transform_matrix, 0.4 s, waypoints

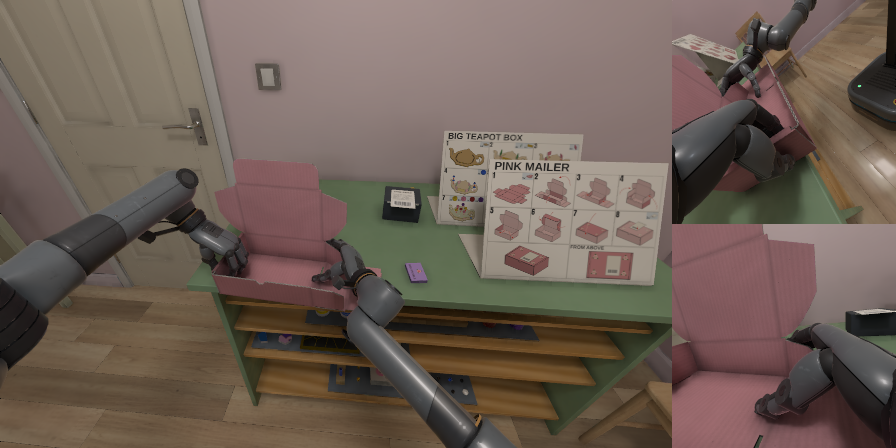R 674 13 828, 44 68 -58, 89 -26 38, 78, tips 26 1 124, 28 96 124, 6 93 125, -16 88 121. L 640 254 835, -1 2 -100, 16 99 2, 10, tips 16 -34 122, 25 -59 123, 6 -62 123, -14 -61 120. Base. Camera 135 -3 1322, 82 -2 -57, -3 -100 0
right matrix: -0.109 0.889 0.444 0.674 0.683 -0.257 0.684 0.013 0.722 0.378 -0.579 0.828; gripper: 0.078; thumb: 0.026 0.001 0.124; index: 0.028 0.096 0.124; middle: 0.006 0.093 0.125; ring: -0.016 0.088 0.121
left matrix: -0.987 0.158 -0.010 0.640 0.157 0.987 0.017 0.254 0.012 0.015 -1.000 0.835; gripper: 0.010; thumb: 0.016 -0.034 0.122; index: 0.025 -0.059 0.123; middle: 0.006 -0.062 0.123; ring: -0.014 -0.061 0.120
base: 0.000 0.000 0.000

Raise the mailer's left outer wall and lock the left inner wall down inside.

right matrix: -0.108 0.887 0.449 0.677 0.700 -0.253 0.668 0.012 0.706 0.387 -0.593 0.816; gripper: 0.079; thumb: 0.017 -0.002 0.124; index: 0.028 0.093 0.125; ring: -0.016 0.089 0.121
left matrix: -0.986 0.163 -0.020 0.644 0.163 0.986 -0.039 0.254 0.014 -0.042 -0.999 0.833; gripper: 0.000; thumb: 0.017 -0.060 0.111; index: 0.024 -0.044 0.118; middle: 0.006 -0.056 0.121; ring: -0.014 -0.057 0.119
